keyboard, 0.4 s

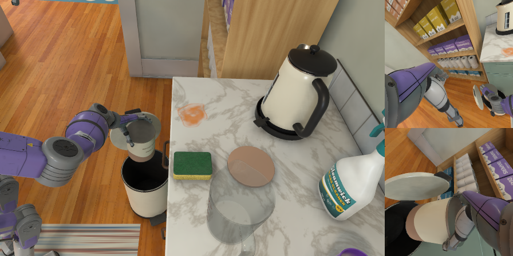R -182 845 659, 39 90 -19, 42 0 91, 96, tips 2 -2 123, 24 133 108, 4 125 115, -15 126 111. L -370 297 674, 0 100 0, -69 0 -72, 96, tips 15 12 123, 21 -106 124, 4 -106 125, -13 -107 122. Camera 1448, 5 76 64, 100 -6 0

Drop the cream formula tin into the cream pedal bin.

R> d3 f42
